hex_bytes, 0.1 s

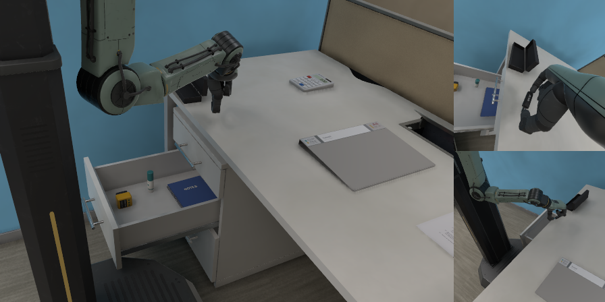R 8 592 1147, 2 100 2, -2 -2 100, 31, tips 20 21 135, 21 90 137, 8 53 82, -13 49 73. Camera 1394, 4 55 83, 100 -7 0

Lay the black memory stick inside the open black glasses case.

8938EB7988017BB788DC88008008008008008008007FF7F48008087F4
